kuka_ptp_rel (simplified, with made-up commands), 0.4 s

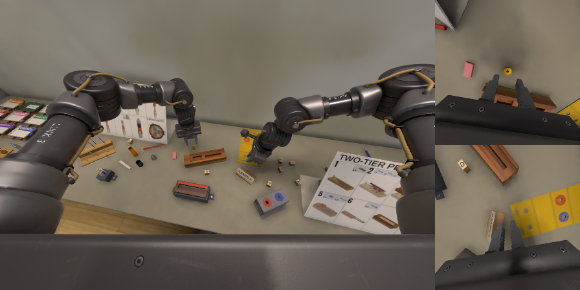R joints 92 30 -114 119 -54 -17 -80, 460 -143 98, 15 23 -96, 96 -28 8, 14. L joints 87 13 -109 76 -70 3 -12, 574 133 68, 0 -1 -100, 25 -97 1, 36. Torso joints 774. Base. Head 0 54. Camera 123 0 661, 59 0 -81, 0 -100 0

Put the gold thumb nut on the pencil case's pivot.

R: PTP_REL {A1 0.02, A2 0.02, A3 0.00, A4 0.11, A5 -0.02, A6 -0.07, A7 0.07}
L: PTP_REL {A1 -1.28, A2 -0.51, A3 -0.48, A4 -1.20, A5 0.74, A6 -0.78, A7 -0.23}
